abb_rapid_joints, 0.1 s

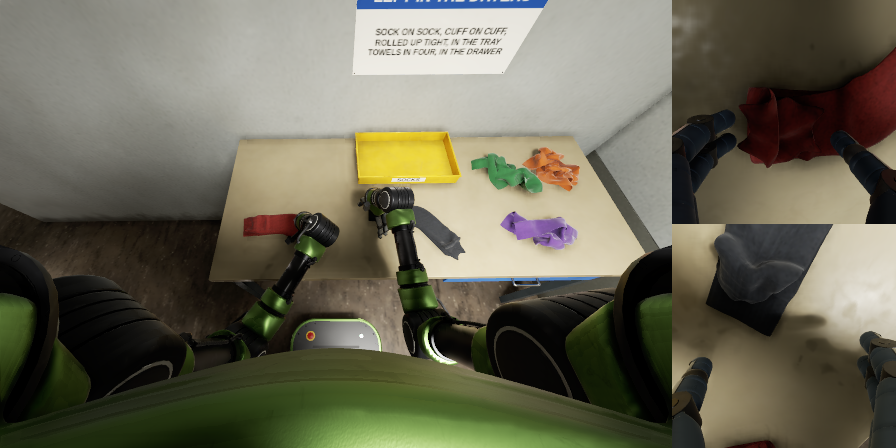R joints -8 1 103 16 -67 156, 523 -131 877, 0 0 -100, -86 -51 0, 126, tips 0 -75 145, 12 74 147, -12 74 147. L joints -31 -5 106 -44 -84 -111, 452 100 865, 9 7 -99, 76 64 11, 85, tips 0 51 146, 12 -51 147, -12 -51 147. Torso joints 688. Base. Head 0 63. Camera 96 0 1674, 45 0 -89, 0 -100 0
T_ROB_R: MoveAbsJ [-8.0,0.8,103.1,15.9,-66.8,155.7], vmax, fine, tool0;
T_ROB_R: g_MoveTo 126.1;
T_ROB_R: Set_thumb [0.0,-74.9,145.4];
T_ROB_R: Set_index [11.5,74.3,146.6];
T_ROB_R: Set_middle [-11.5,74.1,146.5];
T_ROB_L: MoveAbsJ [-31.5,-5.1,105.7,-43.7,-84.1,-110.7], vmax, fine, tool0;
T_ROB_L: g_MoveTo 85.1;
T_ROB_L: Set_thumb [0.0,51.4,145.8];
T_ROB_L: Set_index [11.5,-51.0,146.7];
T_ROB_L: Set_middle [-11.5,-50.7,146.7];
Set_torso [688.1];
Set_base [0.0,0.0,0.0];
Set_head [0.0,63.0];

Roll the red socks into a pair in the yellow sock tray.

T_ROB_R: Set_thumb [0.0,-75.1,145.7];
T_ROB_R: Set_index [11.5,74.2,146.6];
T_ROB_R: Set_middle [-11.5,74.2,146.4];
T_ROB_L: MoveAbsJ [-31.2,-5.3,103.1,-43.7,-82.0,-108.9], vmax, fine, tool0;
T_ROB_L: g_MoveTo 85.8;
T_ROB_L: Set_thumb [0.0,51.7,145.8];
T_ROB_L: Set_index [11.5,-51.4,146.7];
T_ROB_L: Set_middle [-11.5,-51.0,146.7];
Set_head [0.1,63.0];
